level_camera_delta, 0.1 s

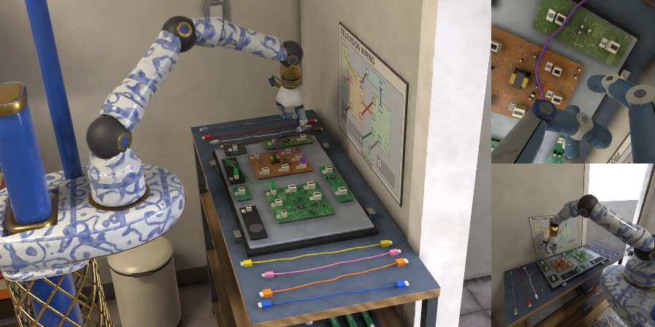R 84 924 1882, 1 98 19, 99 -3 12, 38, tips 0 28 102, 23 13 147, -23 13 147. Base. Camera 1053, -3 49 87, 100 6 0

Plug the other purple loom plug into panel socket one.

R493503532505464492501t500500500i501500500m500500500
